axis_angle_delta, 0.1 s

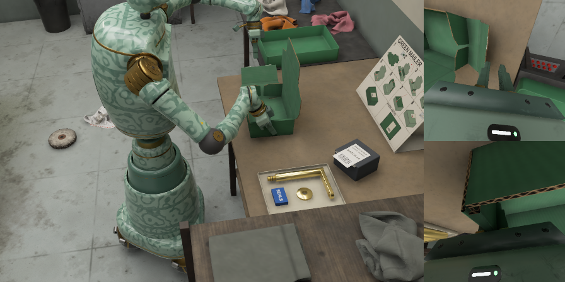R 522 -100 28, 48 2 -88, -4 100 0, 9. L 491 323 128, 2 -37 -93, 2 93 -37, 20. Base. Camera 311 -1563 1282, -2 75 -66, 100 -3 -6

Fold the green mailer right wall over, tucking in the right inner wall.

right position: 0.0 0.0 -0.1; rotation: -0.58 -0.79 -0.21 0.3; gripper: 0.6
left position: 0.1 0.8 -0.3; rotation: -0.28 0.36 0.89 3.4
base: 0.0 0.0 0.0
